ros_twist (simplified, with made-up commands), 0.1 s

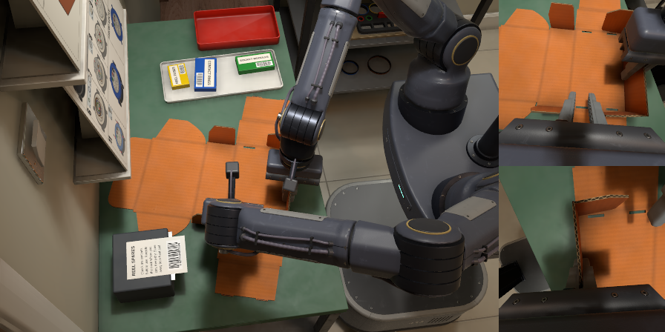R 445 60 23, 5 16 -99, 97 -25 1, 3. L 564 100 65, -14 -51 -85, -97 25 1, 21. Base. Camera 620 555 1035, -8 -49 -87, -99 12 3

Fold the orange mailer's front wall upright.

right_twist: {linear: {x: -0.126, y: -0.014, z: 0.000}, angular: {x: 0.00, y: 0.00, z: 0.00}}
right_gripper: {position: 0.000}
left_twist: {linear: {x: -0.047, y: 0.035, z: 0.043}, angular: {x: 0.43, y: 0.02, z: 0.14}}
left_gripper: {position: 0.035}
cmd_vel: {linear: {x: 0.000, y: 0.000}, angular: {z: 0.00}}
